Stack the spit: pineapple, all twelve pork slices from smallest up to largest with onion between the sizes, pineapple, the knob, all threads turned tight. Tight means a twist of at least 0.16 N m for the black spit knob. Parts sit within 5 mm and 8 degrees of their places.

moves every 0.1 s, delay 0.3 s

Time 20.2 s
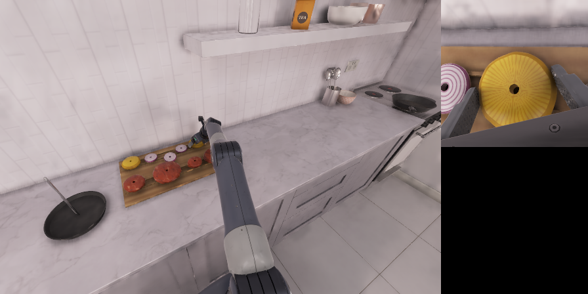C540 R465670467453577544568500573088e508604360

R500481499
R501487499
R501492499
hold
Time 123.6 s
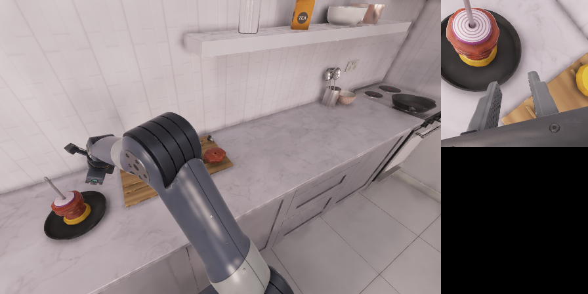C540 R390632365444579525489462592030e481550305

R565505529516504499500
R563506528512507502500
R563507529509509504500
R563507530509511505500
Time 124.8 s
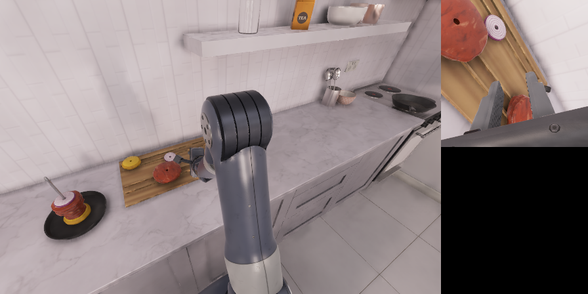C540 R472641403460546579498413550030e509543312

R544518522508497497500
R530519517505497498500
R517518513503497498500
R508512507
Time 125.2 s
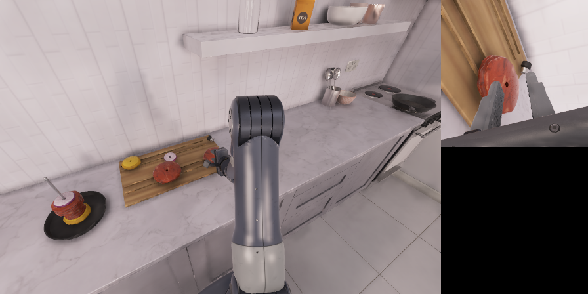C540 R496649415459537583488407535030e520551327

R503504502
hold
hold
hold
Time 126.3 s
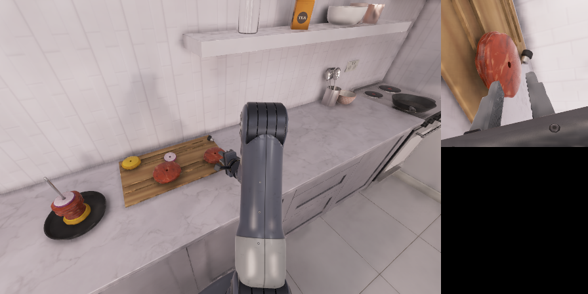C540 R502655419457534584484406531030e526559336

R500519503
R499521505
R498516505
R497510505
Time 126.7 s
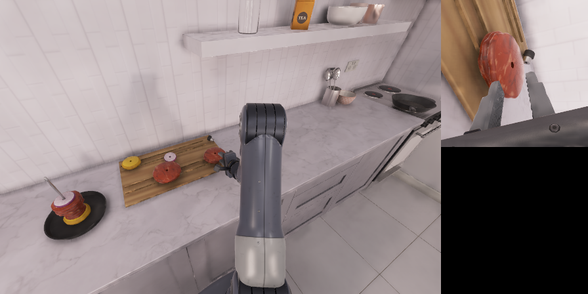C540 R502658420457535583484406531030e526560337

R497505506
R497502506
R497500505
R498498504
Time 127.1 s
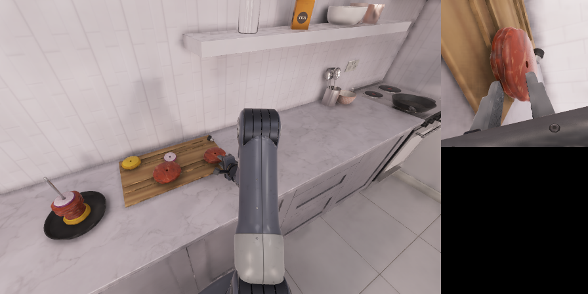C540 R501664423457534584484406531030e526566343

R499496501
R499491500
R499488501
R499487502
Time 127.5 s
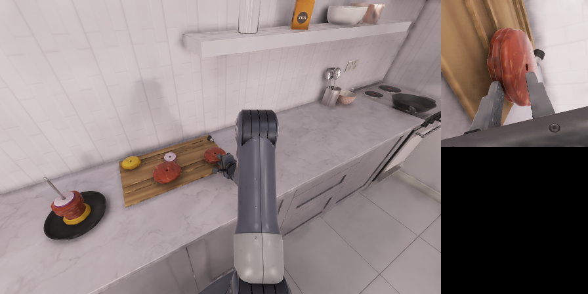C540 R500665425457534583484406531030e525567344

R499488502
R499492502
R500495501
R500497500
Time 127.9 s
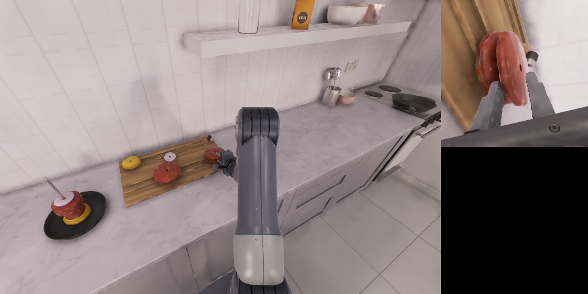C540 R499660426457534584484406531030e525564341

hold
hold
R499497503503499501500
R497496507506500503500
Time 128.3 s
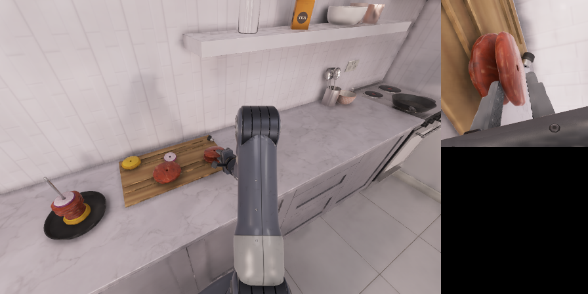C540 R499658426457534584484406531030e524563340

R494496511505500503500
R492497515
R490498520499500499500
R488499523496500497500
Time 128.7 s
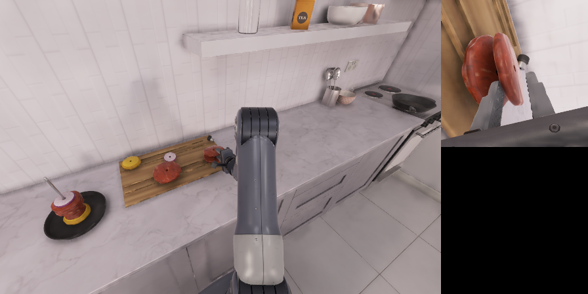C540 R498657428456529585487404526030e524564342

R487500524492500496500
R487502524490500496500
R487505522490500495500
R489507521491500495492
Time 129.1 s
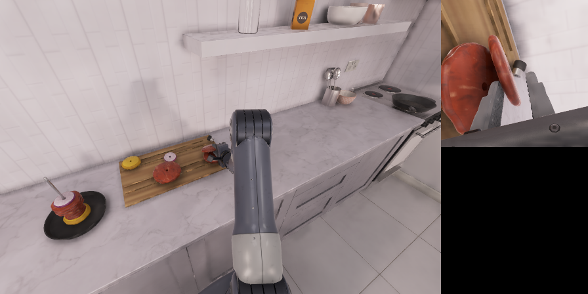C540 R493657438457533584484406529030e521567344

R491509519493500496500
R493510515494500497500
R494507510496500498500
R496502506497500499500
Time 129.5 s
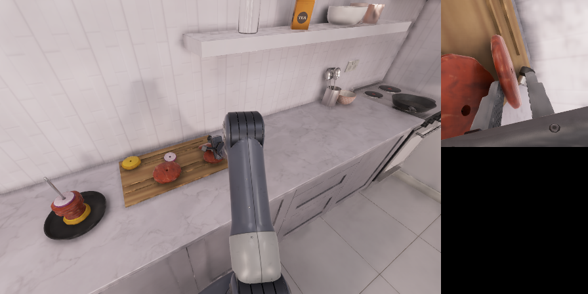C540 R488660448460548578478412542025e518569345

R498500502
R500499501
hold
R501499499500500500497
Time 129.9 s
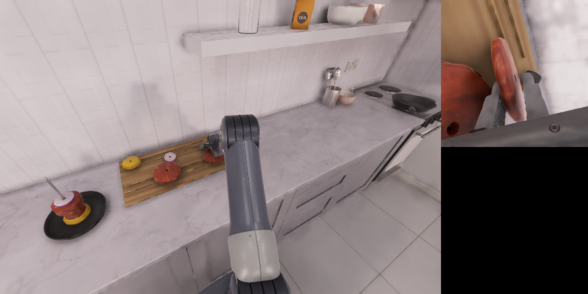C540 R485662452461554575476416548022e516573348

hold
R500498499
R501495499502500500500
R501491498504500501500
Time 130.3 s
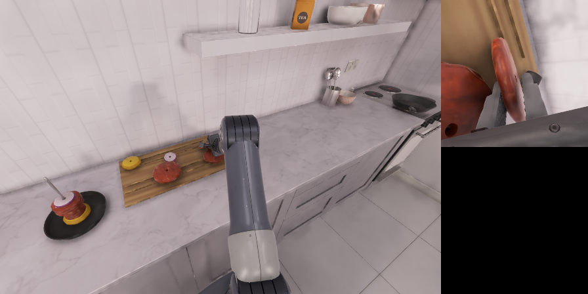C540 R485662453461554575475416548019e516573348

R502486496507500504500
R502482495510500506496
R503482495512500506500
R503485496511500505500
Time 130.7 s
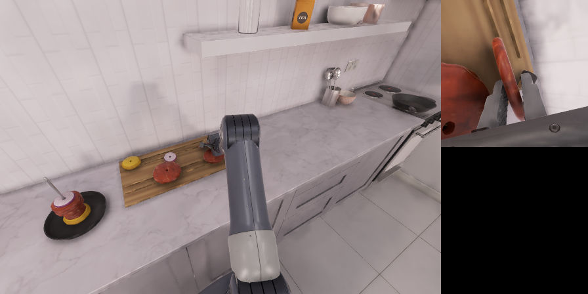C540 R486660452460550577477414545019e516572347

R502491497507500503500
hold
R501498499
R501499499
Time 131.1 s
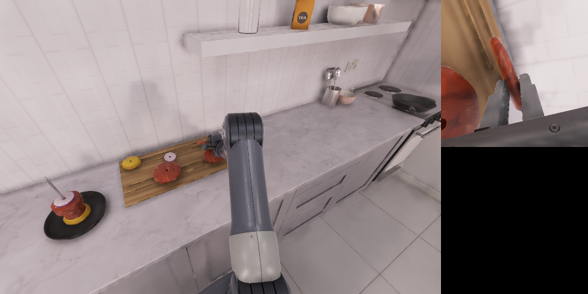C540 R487654450457535583484406531016e517571346

hold
hold
R503501494
R505504489499501500500
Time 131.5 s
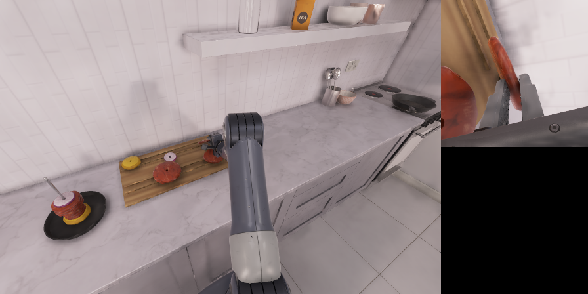C540 R487653450456534583484406530016e518570346

R505507489496501499500
R504509491495500497500
R503508495496500497500
R501507498497500498506
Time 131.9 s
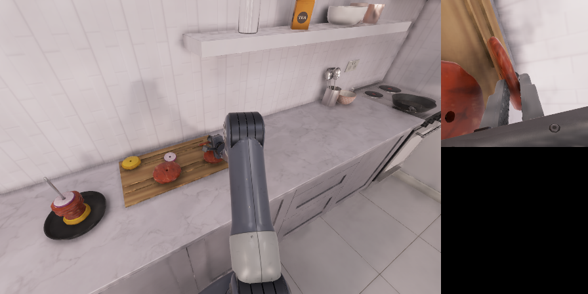C540 R488655448457535583484406532016e518570346

R500504499497500499500
R499500501
R498501504497500499500
R496504506496499498500
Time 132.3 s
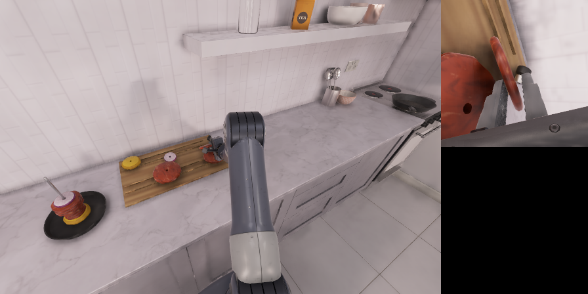C540 R489659446459542581481409537022e518569346

R496505507496500498500
R496505507496500498500
R496504506496500498500
R497502506496500498500
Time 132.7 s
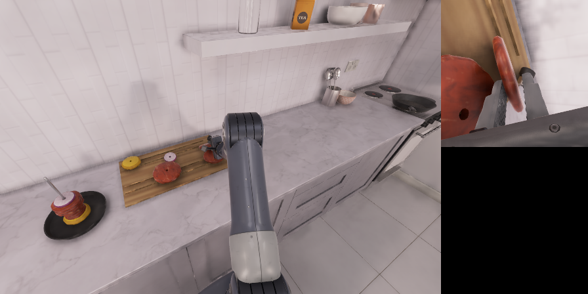C540 R487660449459547578478412542022e517570346

R498501505
R498500504499500499500
hold
R500499500
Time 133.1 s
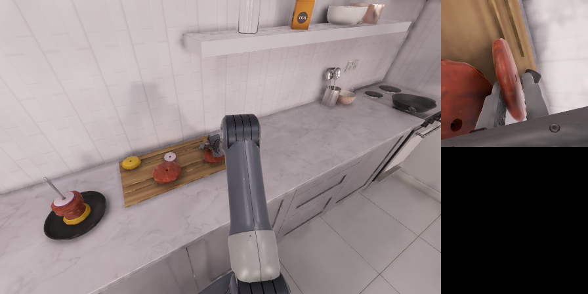C540 R486662452461553576476415547022e516572347

hold
hold
R501499499500500500497
hold
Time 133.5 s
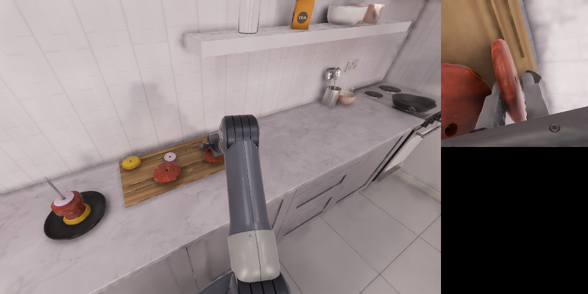C540 R485662453461554575475416547022e515573348

hold
R499496500502500502500
R499494500505500503497
R500491499508500504500
R501488498510500505497
